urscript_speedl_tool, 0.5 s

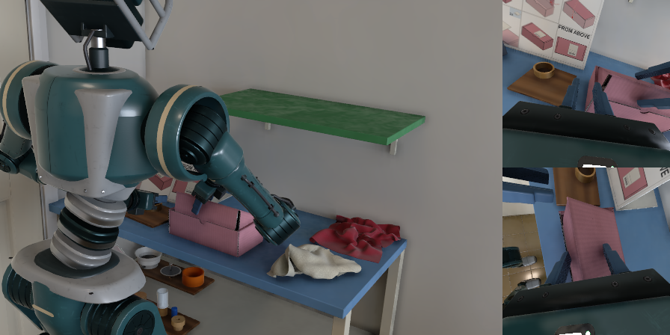R -113 609 1508, -27 81 51, 52 -33 79, 60. L -247 610 1538, 49 28 83, 87 -6 -49, 26. Base. Camera 726, 1 31 95, 100 -5 0

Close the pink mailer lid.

speedl(in_tool([-0.012, -0.030, 0.021, 0.55, 0.01, 0.32]), a=5) # right
rq_move(91) # right
speedl(in_tool([0.016, -0.230, 0.013, 0.23, 0.00, -0.90]), a=5) # left
rq_move(194) # left
set_base([0.000, 0.000, 0.000])
